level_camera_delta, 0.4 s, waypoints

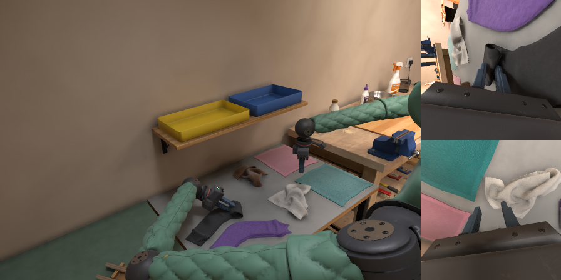R 394 723 1142, 0 100 0, -26 0 -97, 44. L 39 822 996, 81 59 1, -59 81 -1, 20. Camera 856, -3 43 90, 100 6 0

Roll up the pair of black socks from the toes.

R500500500500500500500 L481491500500500504503
